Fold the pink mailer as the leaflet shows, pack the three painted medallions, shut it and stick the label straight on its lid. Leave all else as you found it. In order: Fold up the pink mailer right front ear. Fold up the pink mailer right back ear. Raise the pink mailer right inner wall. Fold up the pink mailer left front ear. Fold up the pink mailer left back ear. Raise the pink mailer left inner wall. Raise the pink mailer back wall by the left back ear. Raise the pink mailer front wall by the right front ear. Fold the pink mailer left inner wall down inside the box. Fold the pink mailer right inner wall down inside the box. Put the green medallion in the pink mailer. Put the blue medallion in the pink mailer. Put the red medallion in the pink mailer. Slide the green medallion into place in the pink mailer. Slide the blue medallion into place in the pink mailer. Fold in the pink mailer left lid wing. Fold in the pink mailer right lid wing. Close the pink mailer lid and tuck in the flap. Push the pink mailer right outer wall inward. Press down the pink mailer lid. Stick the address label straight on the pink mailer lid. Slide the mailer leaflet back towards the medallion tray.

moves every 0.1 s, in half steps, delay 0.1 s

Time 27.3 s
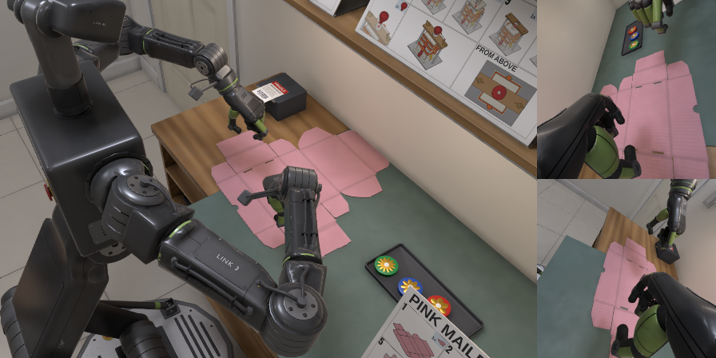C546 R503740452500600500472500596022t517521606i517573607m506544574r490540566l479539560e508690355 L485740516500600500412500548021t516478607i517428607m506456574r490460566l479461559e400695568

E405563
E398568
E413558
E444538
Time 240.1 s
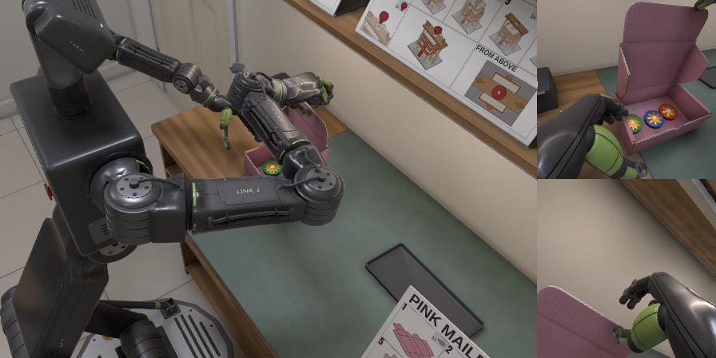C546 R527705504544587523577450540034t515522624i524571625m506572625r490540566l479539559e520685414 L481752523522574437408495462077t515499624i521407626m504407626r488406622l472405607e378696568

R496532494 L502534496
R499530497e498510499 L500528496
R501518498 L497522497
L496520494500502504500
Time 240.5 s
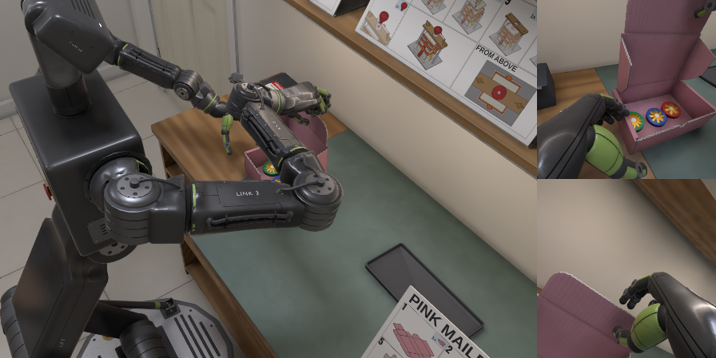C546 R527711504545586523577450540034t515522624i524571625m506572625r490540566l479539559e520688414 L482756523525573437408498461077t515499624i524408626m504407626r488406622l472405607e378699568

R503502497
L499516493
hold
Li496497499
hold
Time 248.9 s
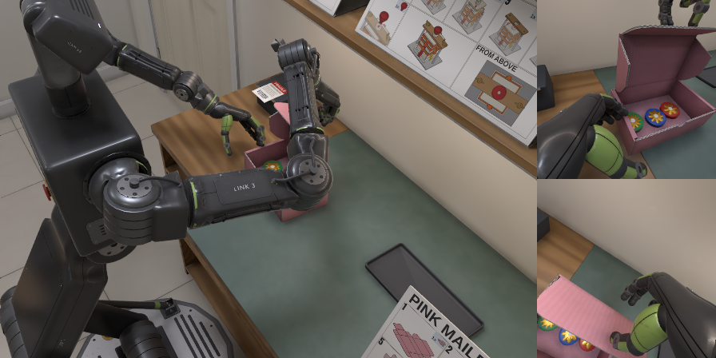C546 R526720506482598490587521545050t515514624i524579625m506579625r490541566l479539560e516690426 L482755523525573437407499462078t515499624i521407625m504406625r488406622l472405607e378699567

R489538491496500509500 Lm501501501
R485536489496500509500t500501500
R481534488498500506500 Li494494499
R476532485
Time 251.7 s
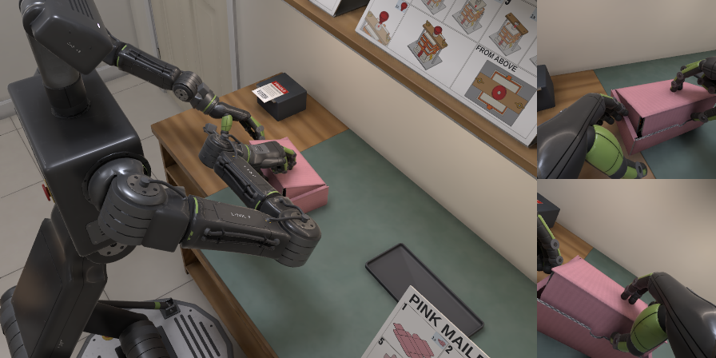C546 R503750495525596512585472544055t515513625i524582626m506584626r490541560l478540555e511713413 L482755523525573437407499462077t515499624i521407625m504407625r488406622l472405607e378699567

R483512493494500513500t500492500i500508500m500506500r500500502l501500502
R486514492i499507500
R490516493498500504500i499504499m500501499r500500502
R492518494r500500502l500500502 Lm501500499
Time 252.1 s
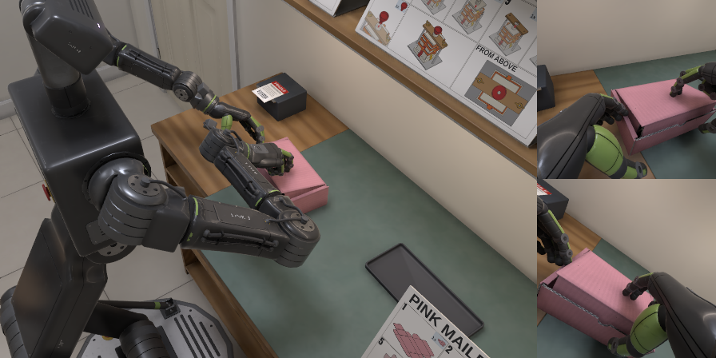C546 R500752493518598510587480545073t515505625i524592626m506594625r490541563l479540557e510715413 L482755523525573437407499462077t515499624i521407625m504407625r488406622l472405607e378699567

R492520494m500496500
R492522494i500498500m500493500r500500502
R495524496i500497500m500491501l500500501 Lm501499500
R500526496m501491501e499502497
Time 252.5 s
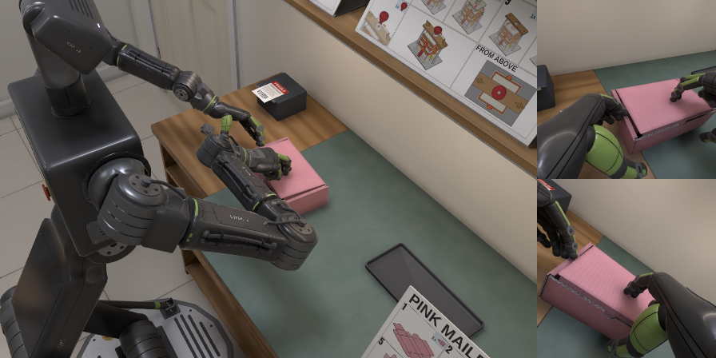C546 R498755493518598510587480545075t515504625i523592625m506596625r490541565l478540559e509716412 L482755523525573437407499462077t515499624i521406625m505407624r488406622l472405607e378699567

R500526496i500497501m501490501r500499501e499502497 Lm500499501
Rm501488501 Lm500500501
Ri500496501m500487502
R499524497494498508500i500495501m500486502 Li495497499
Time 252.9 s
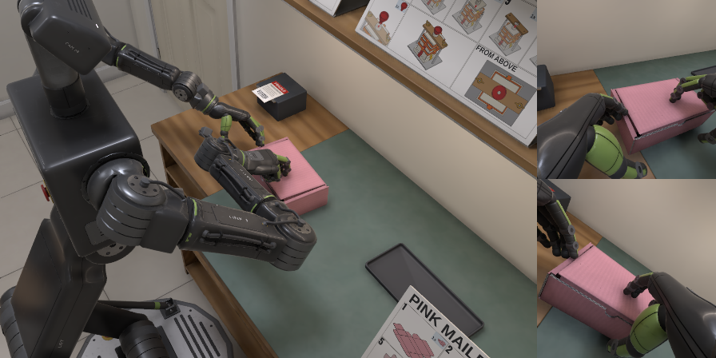C546 R498755493520597511587477544075t515504625i523592625m506596624r490540566l478540559e509716412 L482755522525573437407499462079t515499624i521405625m504406625r488406622l472405607e379699567

Rm500485501
R500524496i501495500m501484501 Li495498500
Ri501495500m501483501
R499518497i501495500m500482501 L499502502m500500501
R497512497i500495500m500482500 L496484505
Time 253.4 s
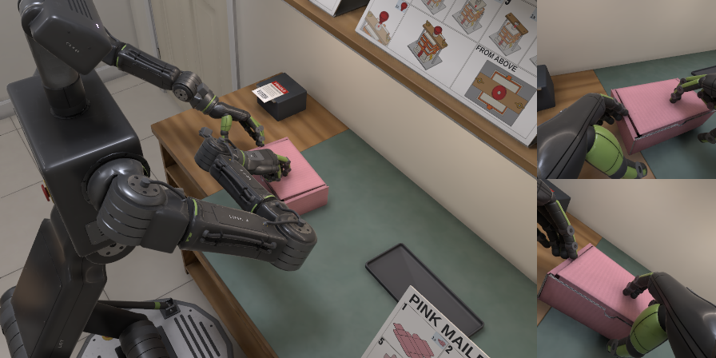C546 R499755493521597511587476544073t515504625i524589625m507594625r490540566l478540559e510716412 L481755523524574437407498462079t515499624i520405626m504406625r488406622l472405607e378698568

R495506496m500482500 L497466507
R494500493m500482500 L495454507i500502500
R494500493 L494466504i502503500m500500499
Ri500502500m500485499 L494482498
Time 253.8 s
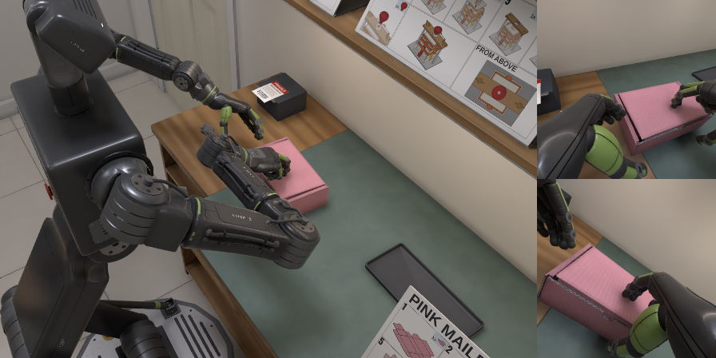C546 R499754493519598510587479545067t515504625i524586625m507586626r490540566l478540559e510715412 L481748525522574437408495462078t515499624i517406625m504407626r488406622l472405607e376694569

R495510496i500503500m500489498 Li504501500
R495518496i500503500
R495522496m499492499 Li502500500
R493526495m499493500
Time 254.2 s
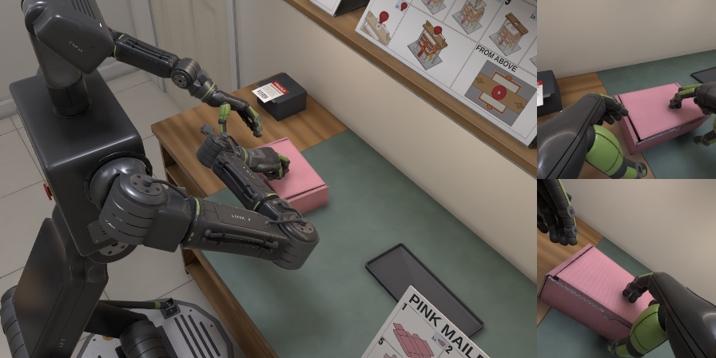C546 R499754493519598510587478545068t515504625i524589625m507585624r490540566l478540559e510716412 L480748525522574437408495462078t515499624i521407625m504406625r488406622l472405607e376694569

R494532493m500494501
R496536494m500495502
R496536494
Rm500496504
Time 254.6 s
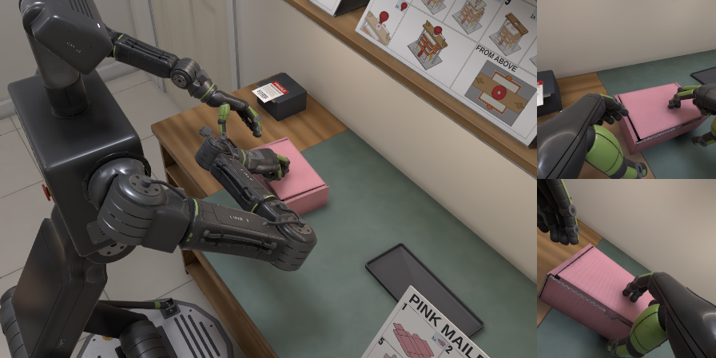C546 R499755493521597511586476545068t515504625i524589625m506586623r490540566l478540559e509716412 L480748524522574437408495462078t515499624i521407625m504406625r488406622l472405607e376694569

Rm501496504
hold
Ri499500500m501497505
hold
Rm501498505 L504500502
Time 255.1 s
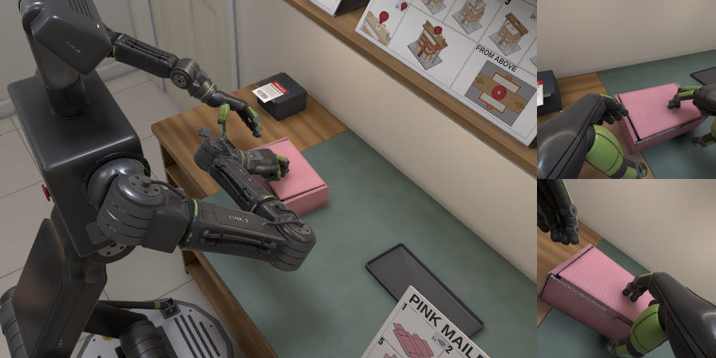C546 R498755493522597511586476544069t515504625i524589625m506587623r490540566l478540559e509717413 L480748524522574437408495462078t515499624i521407625m504406625r488406622l472405607e376694569

Rm502498505 L507502503
Rm502499505
Ri501500500m502499505
hold
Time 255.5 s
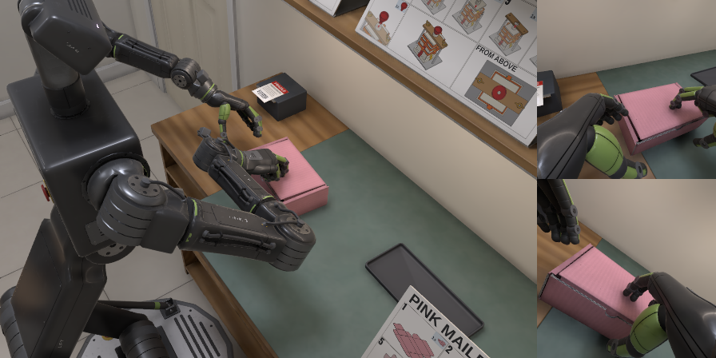C546 R498755493522597512586475544070t515504625i524589625m506588625r490540566l478540559e509717413 L480748525522574437408495462078t515499624i521407625m504406625r488406622l472405607e377694569

Rm502500505
R504526495 L503500503
R511492490494498515500m502500504e513484486 L496492514
R525462478496500518500m501500503e524470471 L490486522
R550458454504502521500m500500501e527468427 L485482524
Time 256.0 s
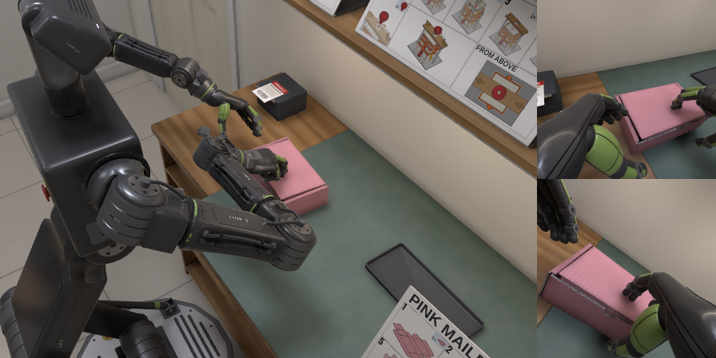C546 R499753491518598509587480545070t515504625i524589625m508589629r490540566l478540559e511714410 L480747527522574437408495462078t515499624i521407625m504406625r488406622l472405607e375692569

R567470431507504523500m499501497e524468389 L480480520
R574480421509504524500e515468371 L479478517
R573486423509504524500m499501497e504464375 L482482516
R573498427508504521500e494464384 L489490510
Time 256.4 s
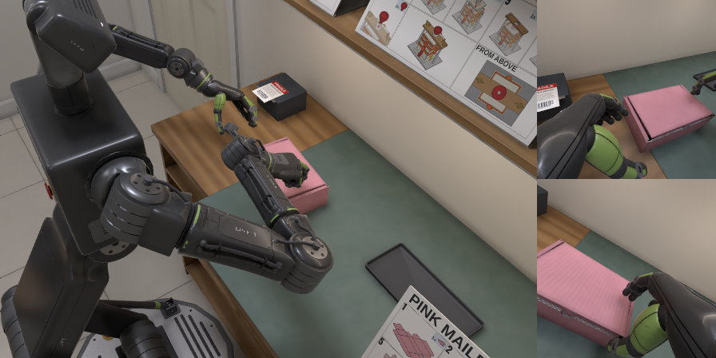C546 R513747478502599515590492542070t515504625i524589625m507589626r490540566l478540559e515707384 L476743532522574437408495462078t515499624i521407625m504406625r488406622l472405607e370688569

R572512431508504517500e484468397 L496496505
R565534435504502511500
R559550439
R559560440
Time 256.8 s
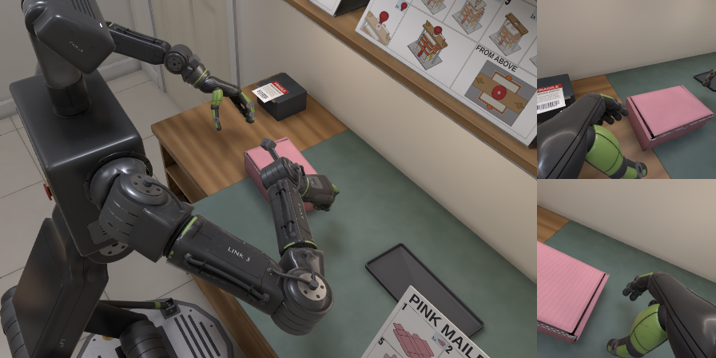C546 R527752463491598519592501540070t515504625i524589625m507590625r490540566l478540559e510702366 L475742533522574437408495462078t515499624i521407625m504406625r488406622l472405607e369688568

R547558457
R505544513
R465530570e514542567
R446518599e518548593
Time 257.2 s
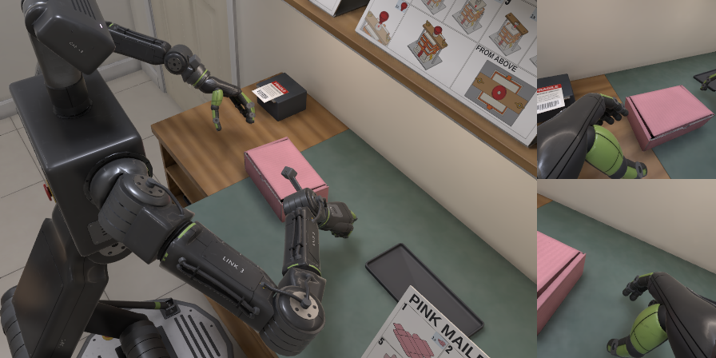C546 R534762458491598519592501540070t515504625i524589625m507590625r490540566l478540559e508704363 L475742533522574437408495462078t515499624i521407625m504406625r488406622l472405607e369688569

R444508604e513544600
R444500600e506538603
R451498588e501530594
R469498552
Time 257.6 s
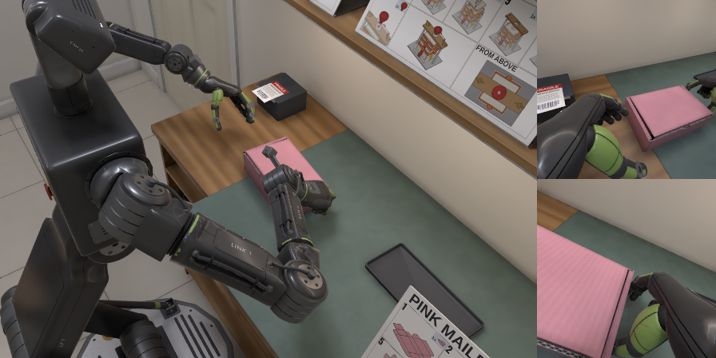C546 R522765483492598519592500540070t515504625i524590625m507590625r490540566l478540559e511715389 L475742533522574437408495462078t515499624i521407625m504406625r488406622l472405607e369688569

R488488512
R500450485
R497414477
R472410490500500496500e518468510
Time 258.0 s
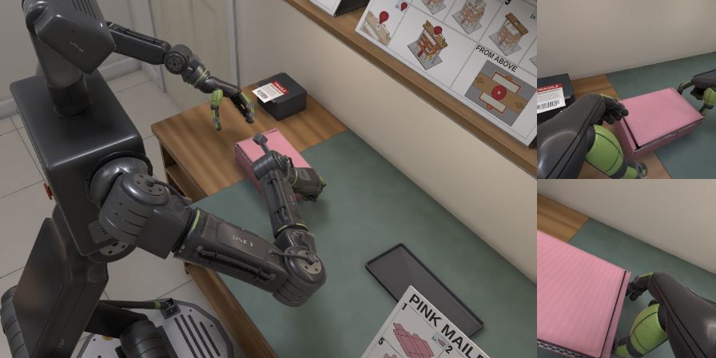C546 R519758485492598519592500540070t515504625i524590625m507590625r490540566l478540559e513712390 L475743533522574437408495462078t515499624i521407625m504406625r488406622l472405607e369688569

R442428514496498489500e514482548
R422462545491496481500e501502592
R411492564487494475500e485516624
R408506571489494471500e471516636
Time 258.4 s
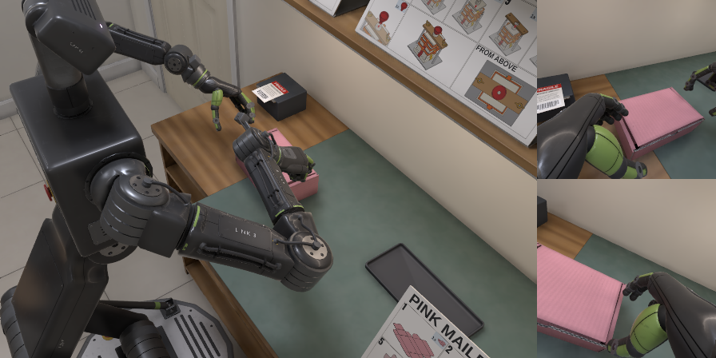C546 R507746491502599515591492542070t515504625i524590625m507590625r490540566l478540559e513711407 L475742533522574437408495462078t515499624i521407625m504406625r488406622l472405607e369688569

R416506562490494472500
R450500535495496482500
hold
hold
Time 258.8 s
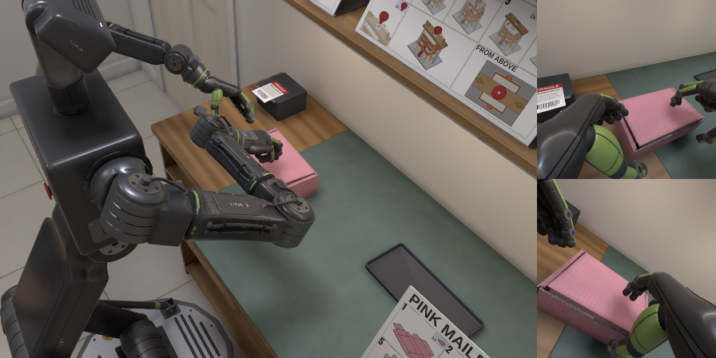C546 R493747502518598509587480546070t515504625i524590625m507590625r490540566l478540559e508713424 L475743534522574437408495462078t515499624i521407625m504406625r488406622l472405607e369688569

hold
hold
hold
R497500501 L496498500
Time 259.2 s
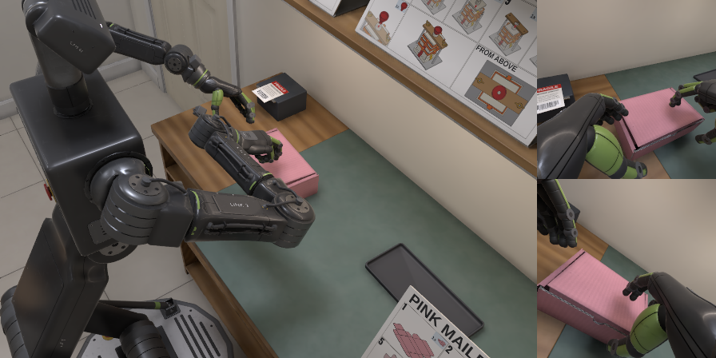C546 R494747501517598509587481545070t515504625i524590625m507590625r490540566l478540559e508713423 L476742533522574437408495462078t515499624i521407625m504406625r488406622l472405607e369688569

L494498498
hold
R499498497
hold
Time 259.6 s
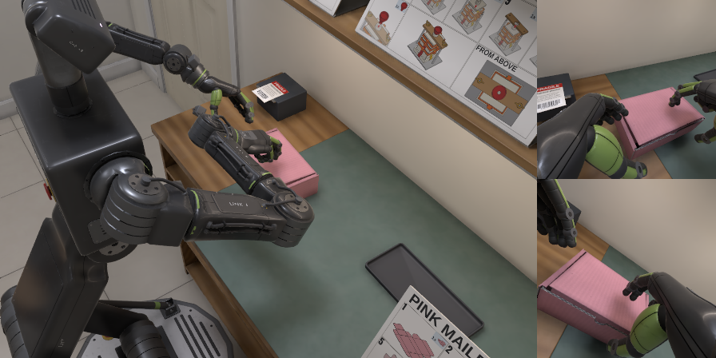C546 R494748502517598509587481546070t515504625i524590625m507590625r490540566l478540559e508713424 L475743533522574437408495462078t515499624i521407625m504406625r488406622l472405607e369688568

hold
R496512498500498500500
R494526499500496500500
R494528498500496500500
R495526496500496500500
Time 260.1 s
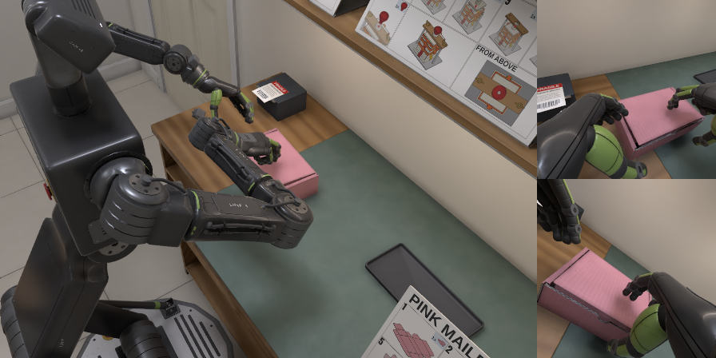C546 R493751502517598509586481547070t515504625i524590625m507590625r490540566l478540559e507715423 L475743534522574437408495462078t515499624i521407625m504406625r488406622l472405607e369688568

R495520496
R497516497
R497518497
R499516497
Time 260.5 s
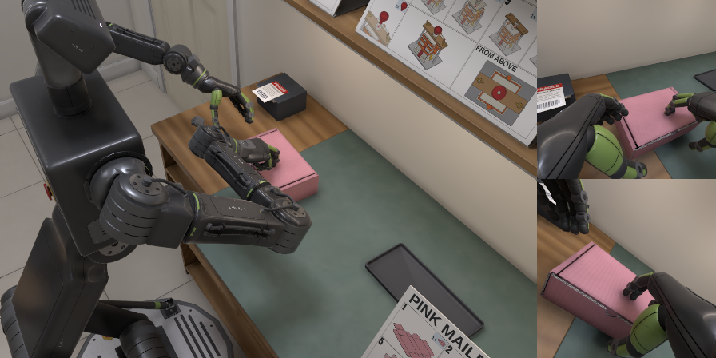C546 R492756502517598509585481548071t515504625i524590625m506590625r490540566l478540559e506717422 L475743533522574437408495462078t515499624i521407625m504406625r488406622l472405607e369688568

R497510497m500499500e501498503
R497510497 L499498497
Rm500498501
Rm500497502
